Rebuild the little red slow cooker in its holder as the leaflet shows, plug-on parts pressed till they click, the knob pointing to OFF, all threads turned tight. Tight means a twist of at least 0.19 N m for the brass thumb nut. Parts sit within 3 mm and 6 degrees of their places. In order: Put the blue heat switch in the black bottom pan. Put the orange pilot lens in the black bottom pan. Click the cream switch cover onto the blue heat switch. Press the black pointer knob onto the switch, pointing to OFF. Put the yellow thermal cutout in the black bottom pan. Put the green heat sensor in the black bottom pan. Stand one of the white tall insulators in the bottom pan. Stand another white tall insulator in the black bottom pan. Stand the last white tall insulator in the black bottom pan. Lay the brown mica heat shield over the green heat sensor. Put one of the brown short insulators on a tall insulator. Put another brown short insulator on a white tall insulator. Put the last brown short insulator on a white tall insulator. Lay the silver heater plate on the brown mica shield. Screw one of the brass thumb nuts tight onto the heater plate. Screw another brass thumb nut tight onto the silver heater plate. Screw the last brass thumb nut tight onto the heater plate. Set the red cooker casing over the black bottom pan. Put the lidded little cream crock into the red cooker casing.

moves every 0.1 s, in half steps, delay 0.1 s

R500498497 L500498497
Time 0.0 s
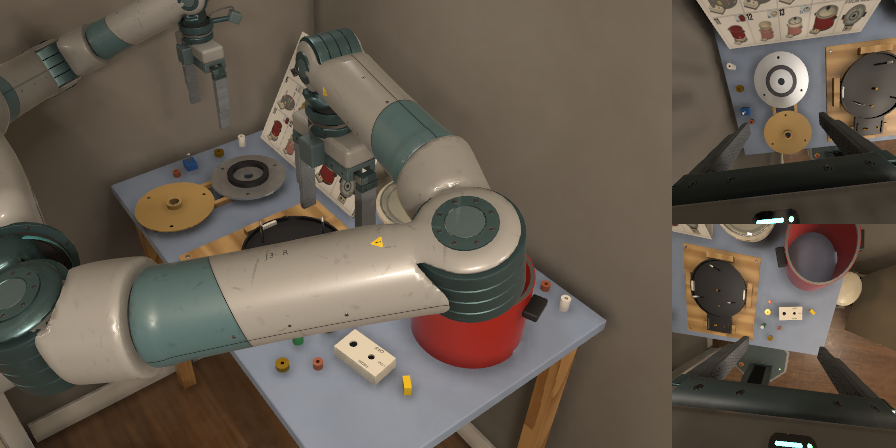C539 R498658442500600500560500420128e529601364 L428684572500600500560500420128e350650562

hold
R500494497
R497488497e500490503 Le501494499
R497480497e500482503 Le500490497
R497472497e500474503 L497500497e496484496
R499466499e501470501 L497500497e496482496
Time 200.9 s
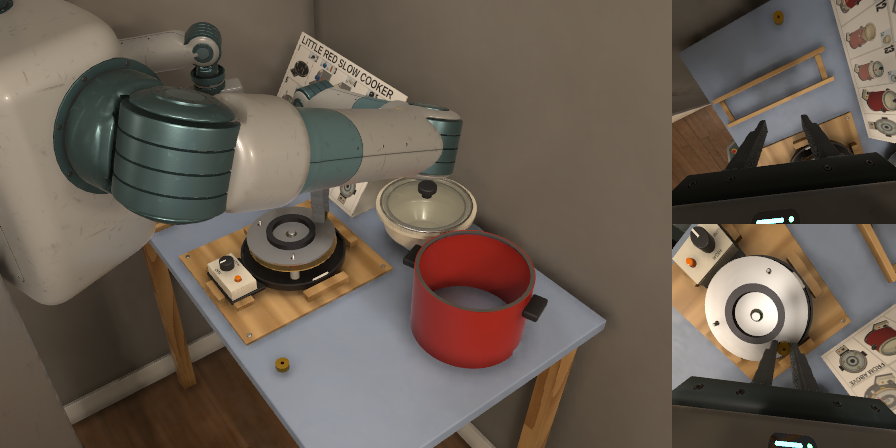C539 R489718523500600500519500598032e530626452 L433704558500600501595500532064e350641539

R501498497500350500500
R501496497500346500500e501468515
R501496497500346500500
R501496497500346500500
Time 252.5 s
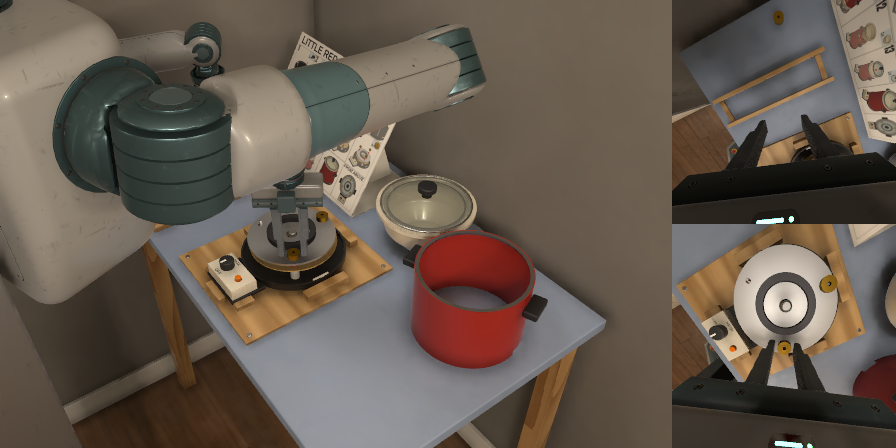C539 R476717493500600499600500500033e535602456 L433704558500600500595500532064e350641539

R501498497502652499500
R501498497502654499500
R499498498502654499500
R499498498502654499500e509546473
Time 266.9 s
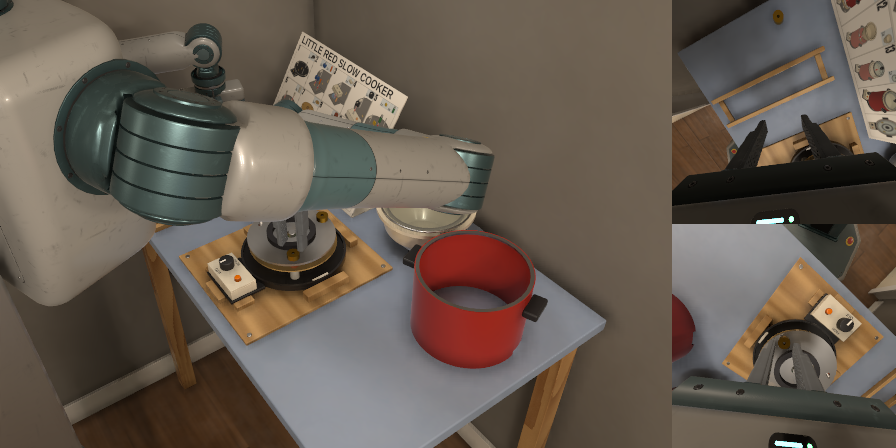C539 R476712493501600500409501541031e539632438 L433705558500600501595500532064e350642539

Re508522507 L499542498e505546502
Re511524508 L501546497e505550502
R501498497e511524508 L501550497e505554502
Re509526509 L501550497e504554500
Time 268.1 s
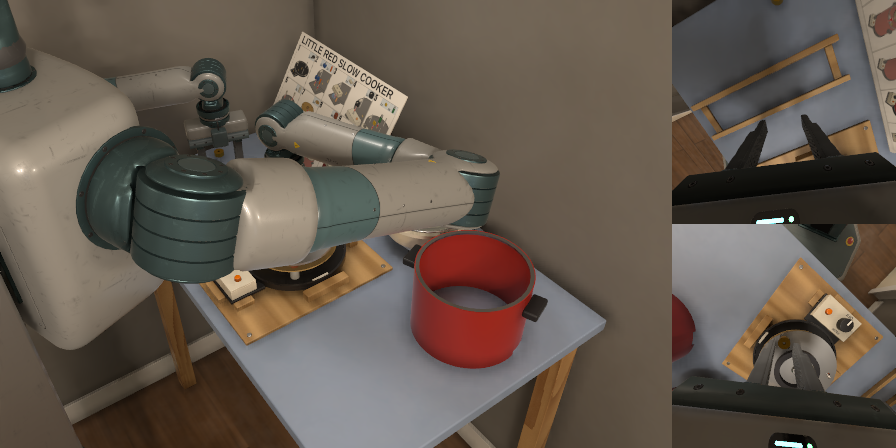C539 R476712493501600500409501541031e542640441 L433723558500600500595500532064e350660539

R503498496500498500500 L499500503
R523492484500482500500 L495502525500498500500
R549484468500464500500 L489504553500494500500
R580474450501444502500 L480506584500492500500
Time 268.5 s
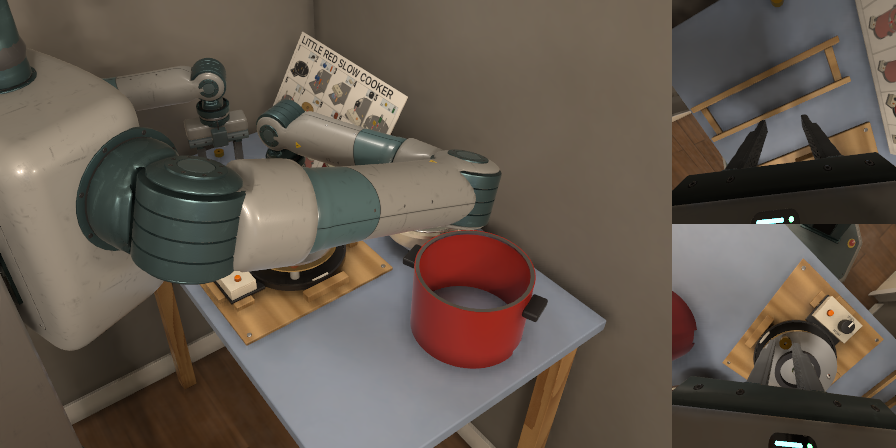C539 R477712492501600500407501537031e543640441 L433724560500600500595500533064e350660539

R600468437501430502506 L474506608500490500476
R612464429500422500500 L471506623502488499500
R616462425500416500500 L468508631502488499500
R616460425498416501500 L466510632502488499500
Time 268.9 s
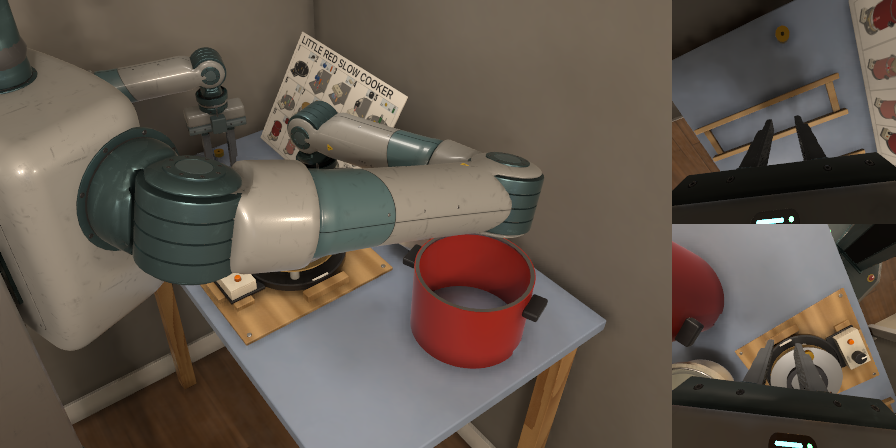C539 R493707483501600501400501501037e553633428 L429725576500600500593500538040e351657541

R618460424498414501500e561434379 L466510632503488501500
R618462424498414501500e553436376 L466508632503488501500
R619464426500414500500e544442374 L469508628503488501500
R620470423500414500500e536446369 L471506614503488501500
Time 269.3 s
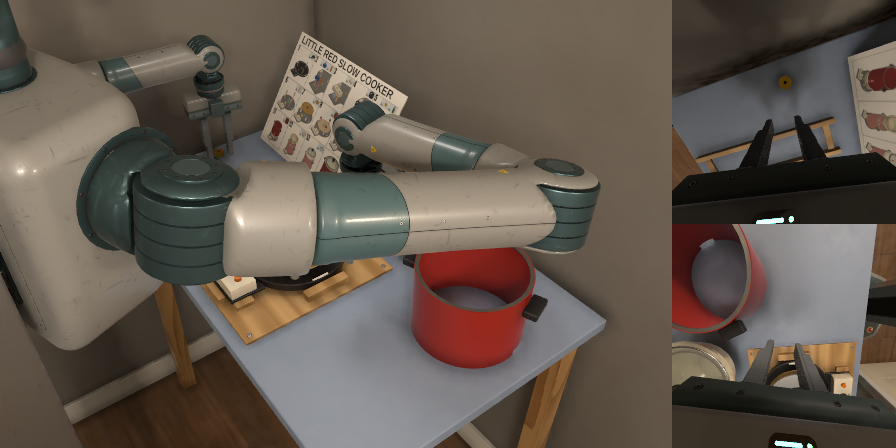C539 R511701472500600500410500457037e564623409 L424727597500600499590500544040e357654544

R620476423500412500500 L478506592
R622484422500412500500 L484502560504494500500
R622488422500412500500
R622490422500412500500
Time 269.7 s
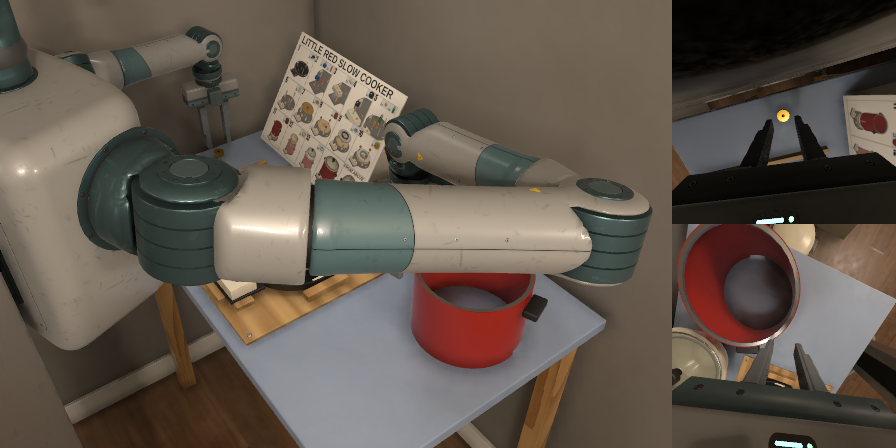C539 R530698460500600501439500421037e569616388 L421728611500600500588500548040e366649546

R622492422499410498500
R620494423499410498500
R619494426499412498500 L500498500500500500500
R605494433500422500500
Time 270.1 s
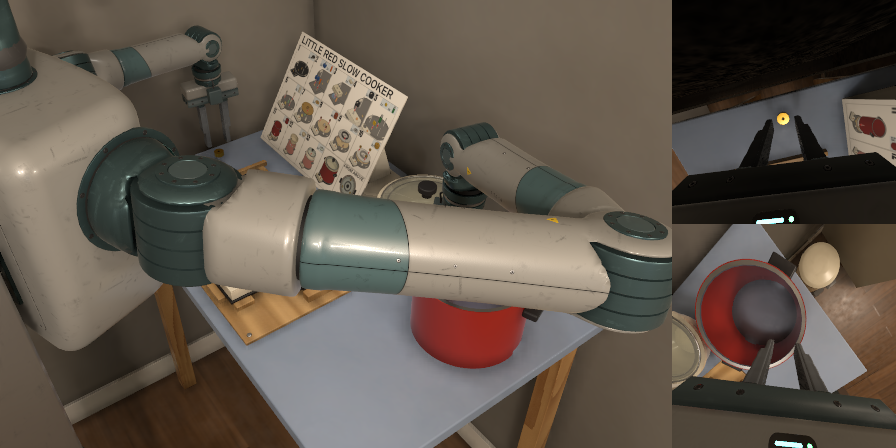C539 R547697450500600501477501403037e569612369 L421728612500600501588500548040e367649546

R586494445500436500500e491484444
R555494463499458498500
hold
hold
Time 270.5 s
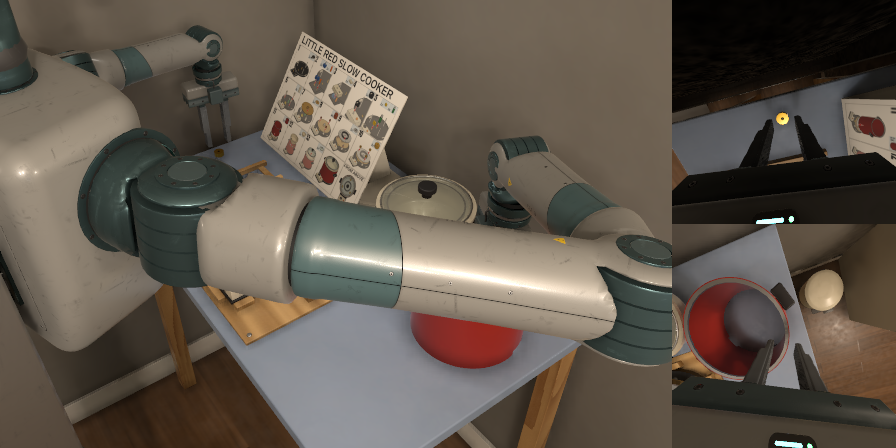C539 R562696440499600501515501401037e567609357 L421728612500600501588500548040e367649546

R503498496
hold
R499498498500500500500
R499498498
hold
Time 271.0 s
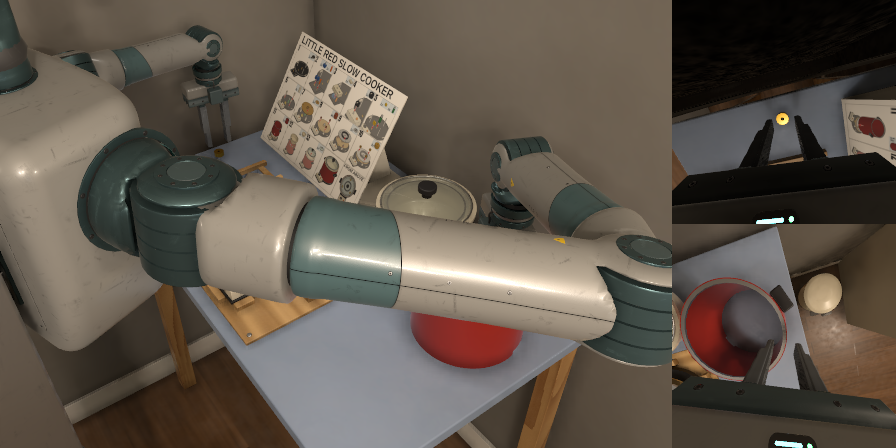C539 R563696440500600500517500402037e567609357 L421728612500600501588500548040e367649546

hold
hold
L496498497
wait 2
L497498499
hold
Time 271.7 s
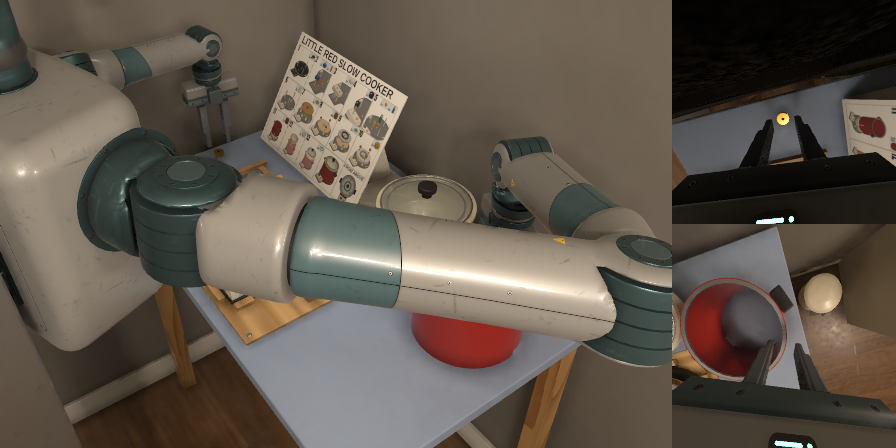C539 R563696440500600500517500402037e567609357 L421728612500600501588500548040e367649546

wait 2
L498514496
L496530497
L495540496
L496540497
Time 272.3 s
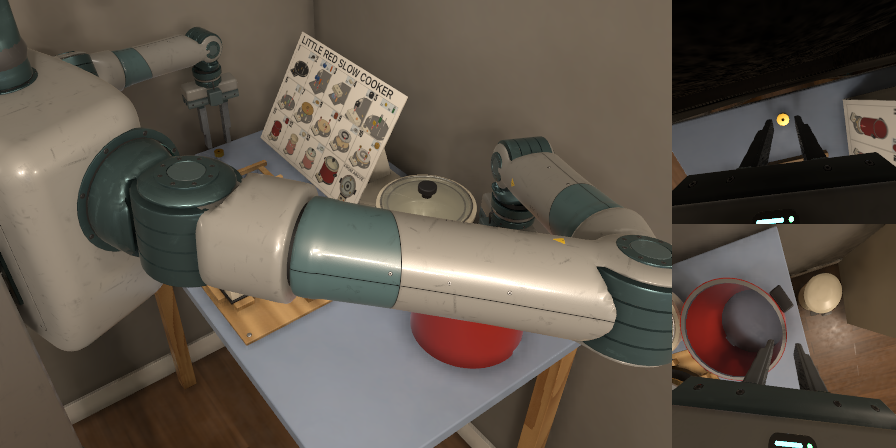C539 R563696440500600500517500402037e567609357 L421730612500600501588500548040e367650546

L496528497
hold
L498506496
hold
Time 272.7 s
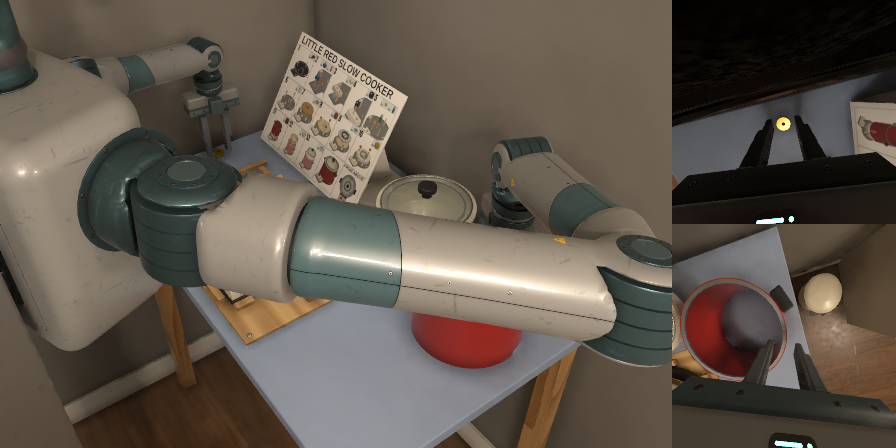C539 R563696440500600500517500402037e567609357 L420735612500600500588500548040e369651545

L499500498500500500460
hold
hold
hold
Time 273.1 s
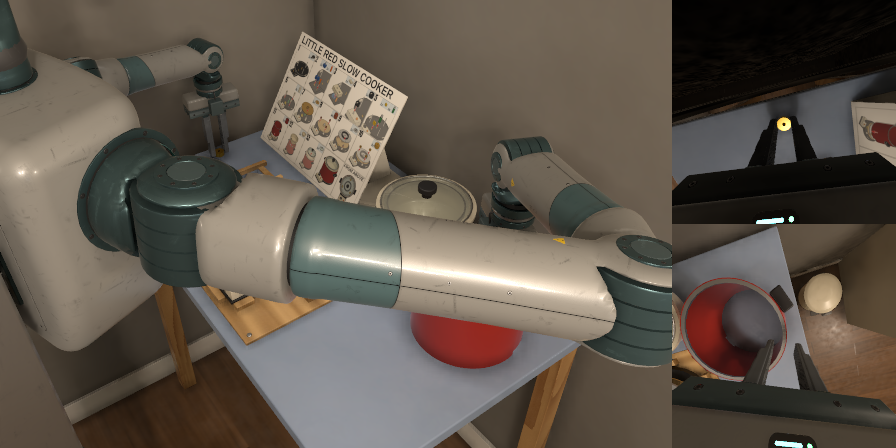C539 R563696440500600500517500402037e567609357 L420736612500600500588500548024e370652545

hold
hold
L500470491
L503442480499498498500
L514422452499494498500e452486507
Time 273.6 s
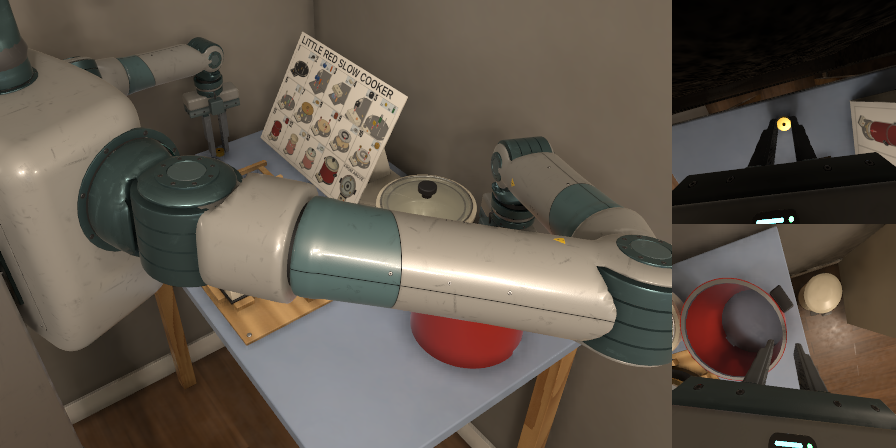C539 R563696440500600500517500402037e567609357 L421734612500600501588500548024e369651545

L526420424499492498500e445492503
L538434395500490500500
L545448378498488501500
L550460369498486501500
